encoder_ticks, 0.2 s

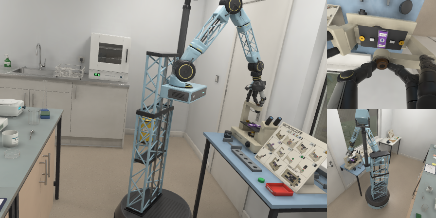R joints -34 24 8 123 -13 14 -78, 536 399 323, 26 22 -94, -65 76 0, 27, tips 0 -24 175, 30 107 171, 0 26 177, -30 107 171. Torso joints 714. Base. Camera 669 -1648 683, -38 89 -25, 90 43 13
1666,2316,2134,3451,1901,2204,1157,27,0,-24,175,30,107,171,0,26,177,-30,107,171,714,0,0,2048

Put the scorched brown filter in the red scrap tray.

1670,2301,2138,3451,1905,2220,1158,12,0,1,164,30,105,172,0,-16,157,-30,105,172,713,0,0,2048
